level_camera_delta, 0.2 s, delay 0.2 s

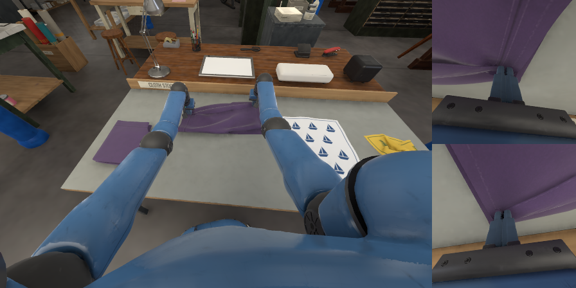R 247 616 749, 3 93 37, -100 0 9, 4. L -164 614 671, 3 93 37, -100 0 9, 3. Base. Head -11 55. Camera 1462, 0 82 57, 100 0 0

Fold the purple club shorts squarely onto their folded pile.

R501501501500500499518 L499502501500500500513 B500500500
